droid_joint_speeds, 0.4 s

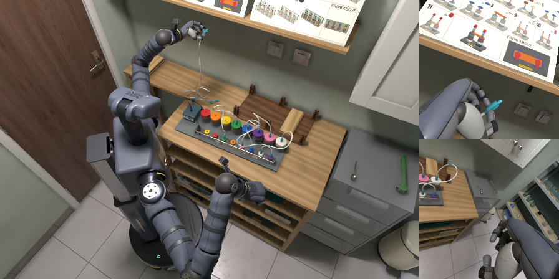R joints 94 76 -51 123 88 -100 45, 423 -325 1228, 0 0 -100, 100 0 0, 15, tips 17 26 106, 17 68 108, 6 43 74, -10 40 66, -21 39 59. L joints 113 87 -55 121 59 -92 107, 444 454 1418, 87 -17 -47, -30 -93 -20, 2, tips 19 -34 106, 19 -57 107, 7 -45 63, -11 -44 55, -22 -42 50. Torso joints 722. Base. Camera 194 -706 2204, 12 57 -81, 97 -24 -3

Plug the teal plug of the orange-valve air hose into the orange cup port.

[0.00, 0.00, 0.00, 0.00, 0.00, 0.00, 0.00, 0.84, 0.000, 0.000, 0.000, 0.000, 0.000, 0.000, 0.000, 0.000, 0.000, 0.000, 0.000, 0.000, 0.000, 0.000, 0.000, 0.37, -0.25, -0.10, -0.40, 0.12, -0.07, -0.31, 1.00, 0.001, -0.010, -0.005, 0.001, 0.008, -0.005, 0.000, 0.000, 0.000, 0.000, 0.000, 0.000, 0.000, 0.000, 0.000, -0.001, 0.000, 0.000, 0.000]
